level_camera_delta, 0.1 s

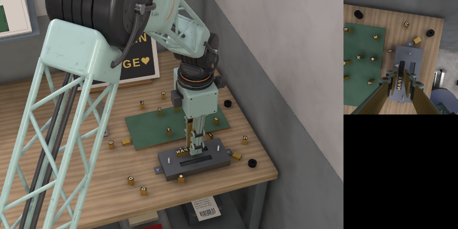R 48 1020 917, 0 100 0, 30 0 -95, 21. Base. Camera 1077, -1 70 71, 100 1 0

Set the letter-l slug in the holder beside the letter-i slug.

R488486516500501500505 B500500500
